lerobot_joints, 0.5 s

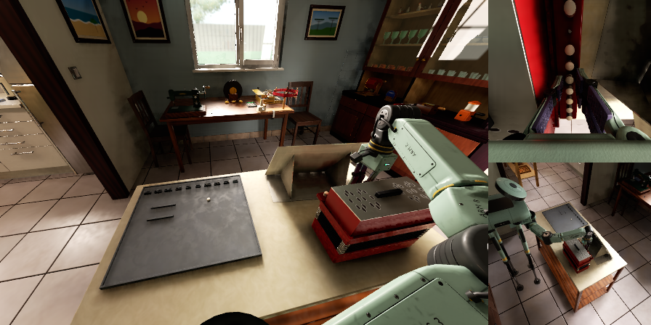R joints 85 104 -83 67 -80 102 -110, 616 -479 167, 0 0 -100, 100 5 0, 21. Torso joints 614. Base. Camera 243 -11 571, 81 -11 -58, -13 -99 0
{"j1.pos": 85.2, "j2.pos": 103.8, "j3.pos": -82.8, "j4.pos": 66.7, "j5.pos": -80.1, "j6.pos": 101.9, "j7.pos": -109.8, "grip.pos": 18, "t1.pos": 614.4, "forward.pos": 0.0, "left.pos": 0.0, "turn_left.pos": 0.0}

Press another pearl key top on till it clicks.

{"j1.pos": 83.8, "j2.pos": 104.4, "j3.pos": -82.8, "j4.pos": 64.7, "j5.pos": -79.9, "j6.pos": 102.6, "j7.pos": -110.2, "grip.pos": 18, "t1.pos": 614.4, "forward.pos": 0.0, "left.pos": -0.1, "turn_left.pos": 0.0}
